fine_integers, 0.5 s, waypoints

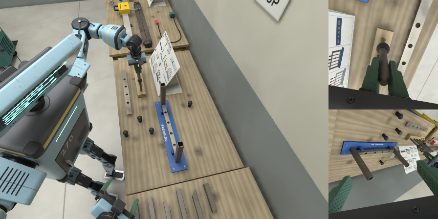R 409 -191 381, -3 76 -65, -85 33 42, 110. L 236 550 245, 0 0 -100, -91 -42 0, 16. Base. Camera 578 -290 1088, -11 56 -82, 98 20 0
40915,-19126,38149,-12486,22209,10479,11000,23616,55040,24467,26442,-16927,64,1581,0,0,0

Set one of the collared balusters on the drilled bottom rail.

40959,-19169,38123,-12479,22212,10489,11000,34869,40661,29471,27130,-17479,1200,86,9,15,1
